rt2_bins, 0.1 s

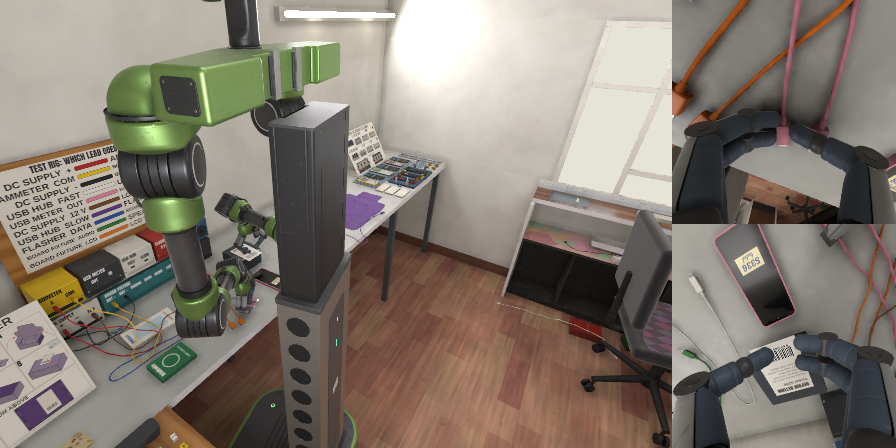R 296 -326 927, 0 0 -100, 52 85 0, 20, tips 0 -19 129, 12 18 131, -12 18 130. L 221 -150 799, -7 1 -100, 21 -98 -3, 10, tips 0 14 128, 12 -12 130, -12 -14 131. Base. Camera -410 701 1757, 28 -82 -50, -94 -33 2

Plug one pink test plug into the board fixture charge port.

0 128 128 128 128 128 128 216 128 128 128 128 128 128 128 128 128 128 128 128 128 128 128 255 128 126 126 128 129 127 128 130 126 128 128 128
